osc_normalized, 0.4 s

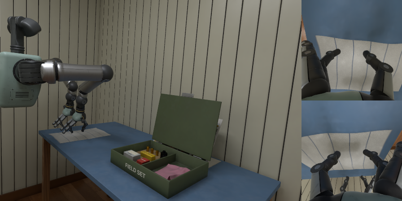R 419 34 868, 1 24 -97, -100 5 0, 58, tips 0 -39 145, 23 103 129, 0 37 147, -23 103 129. L 426 226 868, 1 23 -97, 100 -3 0, 58, tips 0 39 145, 23 -98 133, 0 -37 147, -23 -100 131. Base. Camera -180 -1280 1266, 70 70 -11, 71 -70 7

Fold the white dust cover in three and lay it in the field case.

[0.000, 0.000, -0.082, -0.007, -0.003, -0.007, 0.07, 0.000, 0.000, 0.000, 0.000, 0.000, 0.000, 0.000, 0.000, 0.000, 0.000, 0.000, 0.000, 0.007, 0.008, -0.087, 0.002, -0.005, -0.007, 0.07, 0.000, 0.000, 0.000, 0.000, 0.000, 0.000, 0.000, 0.000, 0.000, 0.000, 0.000, 0.000, 0.000, 0.000, 0.000]
